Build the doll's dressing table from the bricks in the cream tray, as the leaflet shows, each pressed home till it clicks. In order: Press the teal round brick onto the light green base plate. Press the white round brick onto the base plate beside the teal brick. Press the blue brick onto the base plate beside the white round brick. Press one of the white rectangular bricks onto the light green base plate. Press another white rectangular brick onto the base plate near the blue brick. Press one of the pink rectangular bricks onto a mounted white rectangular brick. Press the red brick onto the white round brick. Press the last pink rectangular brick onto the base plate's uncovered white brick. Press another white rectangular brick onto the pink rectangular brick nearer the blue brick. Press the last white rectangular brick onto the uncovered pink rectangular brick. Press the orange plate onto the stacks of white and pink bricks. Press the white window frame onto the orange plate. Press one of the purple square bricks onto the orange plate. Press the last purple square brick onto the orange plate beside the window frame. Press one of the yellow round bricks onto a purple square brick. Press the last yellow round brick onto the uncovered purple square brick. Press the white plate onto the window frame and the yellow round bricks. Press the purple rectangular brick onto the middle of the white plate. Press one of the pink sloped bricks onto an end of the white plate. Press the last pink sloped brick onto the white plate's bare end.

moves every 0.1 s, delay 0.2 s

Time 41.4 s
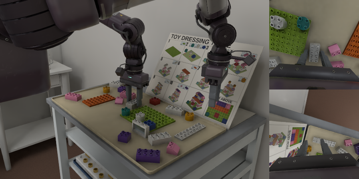C520 R563578434500600500452500412042e531482370 L500599480500600500424500565042e434494492

hold
L499499499500500500469
L499497499
L499490500
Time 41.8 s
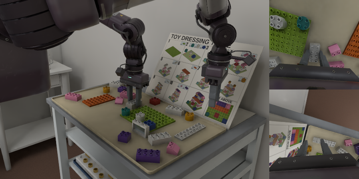C520 R563578434500600500452500412042e531482370 L500599480500600500424500565031e434494492

L500482499
L505476491500503500500
L512475482500507500500
L519488474500511500500
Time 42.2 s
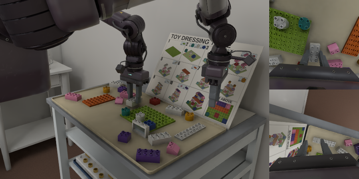C520 R563578434500600500452500412042e531482370 L500595480500600500424500565031e434492492

L523502471500512500500
L516511478500509500500
L508512488500505499500
L502509496500502499500
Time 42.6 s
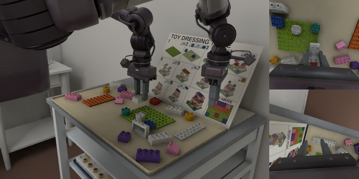C520 R563577434500600500452500412042e531482370 L508590470500600500434500576031e441490486

R498498500500500500500 L499504499
L499501500
hold
hold
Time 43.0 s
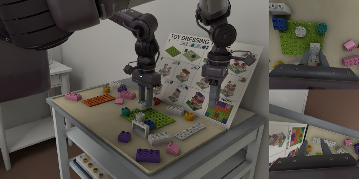C520 R563577434500600500452500412042e531482370 L510594467500600500438500578031e444492483

hold
L498499500
hold
L498500500e503500497
L499503500e504501496
L499505500
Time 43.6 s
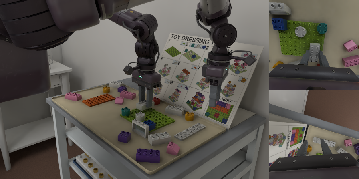C520 R564577434500600500452500412042e531482370 L510594467500600500438500578031e444492483

L498504500
R498499500 L498502500
L498502500
L499503500
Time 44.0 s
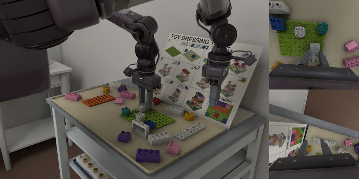C520 R564578434500600500452500412042e531482370 L510596467500600500438500578031e445493483

L499504500
L499505500
L499507500
L499509500
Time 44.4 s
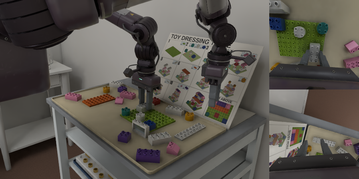C520 R563577434500600500452500412042e531482370 L510596467500600500438500578031e445493483

L499511500
L499512500
hold
L499507500
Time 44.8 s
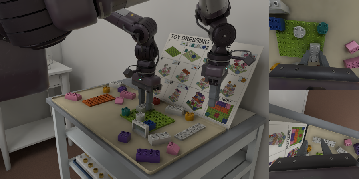C520 R563577434500600500452500412042e531483370 L510597467500600500438500578031e445494483

L499502500
L499500500
hold
hold
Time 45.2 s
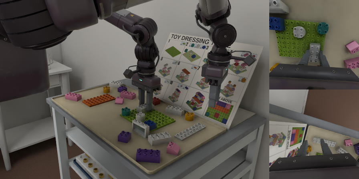C520 R563578434500600500452500412042e531483370 L510597467500600500438500578031e445494483

hold
hold
L498500499500500500514
L498500499500500500511
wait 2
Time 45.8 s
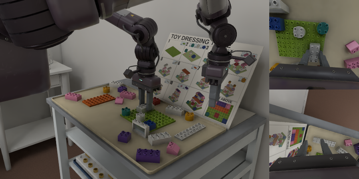C520 R563577434500600500452500412042e531482370 L510597467500600500438500578031e445494483

hold
L499499500
R495501503 L499493500
R490504510 L499483500
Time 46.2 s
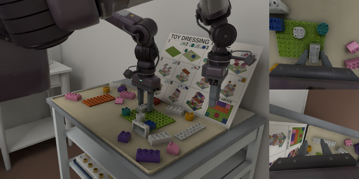C520 R563577434500600500452500412042e531482370 L510597467500600500438500578042e445494483

R482509520 L492476503500495500500
R473513530 L479473509500485500500
R468516537 L466480514500475500500
R466516539 L455492519500467500500
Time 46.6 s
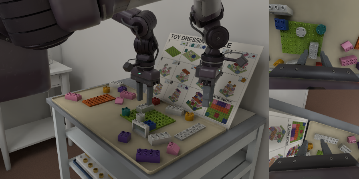C520 R558581440500600500452500412042e530484374 L508590468500600500433500574042e443490484

R468516538 L449500520500462500500e459504528
R470515535501500500500 L448502520500461500500e455506526
R475512528 L448502520500461500500e453507522
R482509519 L448503520499461500500e451507518
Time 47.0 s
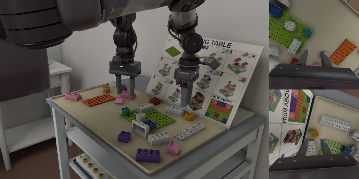C520 R544588457500600499452500412042e524491388 L489587476500600501405500532042e426489497

R490505510 L449503520499461501500
R496501503 L449502519500461501500
L449502519500461501500
L449502520500461500500
